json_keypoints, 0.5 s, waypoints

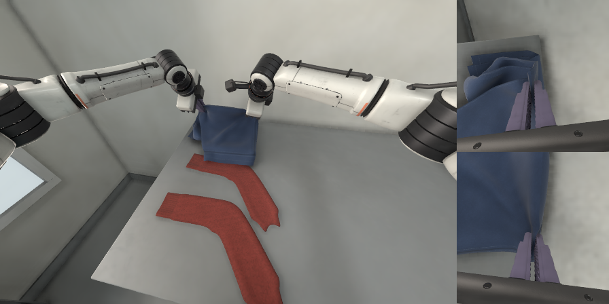R 711 -23 143, 67 8 -74, 74 -12 66, 7. L 728 176 143, 67 -6 -74, 74 -7 67, 7. Base. Head 6 43. Camera 152 8 440, 73 7 -68, 10 -100 0
{"right": {"points": [631.2, -32.4, 232.3, 701.3, -21.2, 134.7, 721.1, -24.4, 152.2]}, "left": {"points": [648.2, 182.7, 232.7, 738.2, 174.8, 152.6, 718.1, 176.7, 134.4]}, "base": [0.0, 0.0, 0.000], "head": [0.099, 0.750]}

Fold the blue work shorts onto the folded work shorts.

{"right": {"points": [676.4, -36.9, 201.3, 747.0, -24.8, 104.1, 767.1, -28.2, 122.0]}, "left": {"points": [693.9, 178.9, 202.7, 783.3, 170.9, 122.1, 765.2, 172.6, 105.5]}, "base": [-0.2, 0.0, 0.000], "head": [0.101, 0.749]}
